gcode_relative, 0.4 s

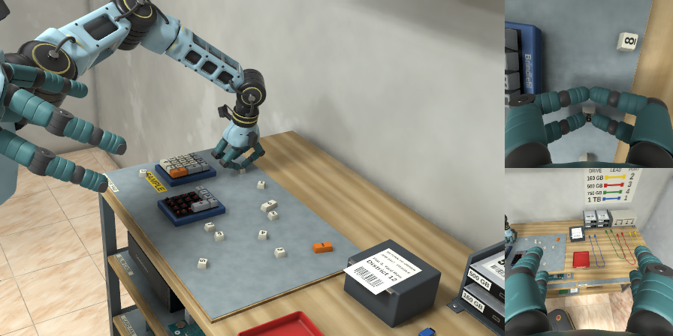R 430 -33 464, 48 74 -48, 84 -55 -1, 112, tips 19 -66 131, 19 66 131, -19 66 131, -19 -66 131. L 166 711 14, -18 7 -98, 38 93 0, 0, tips 19 7 108, 19 -7 108, -19 -11 109, -19 11 108. Base. Camera 805 -400 705, -41 78 -48, 87 49 5

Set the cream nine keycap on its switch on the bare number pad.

T2 G91 G1 X-0.2 Y-3.9 Z14.3 A-0.1 B0.0 C1.5 S0.0
T2 M100 (thumb) 0.0 1.2 1.7
T2 M100 (index) 0.0 -1.0 0.0
T2 M100 (middle) 0.0 -2.0 1.0
T2 M100 (ring) 0.0 1.0 1.0
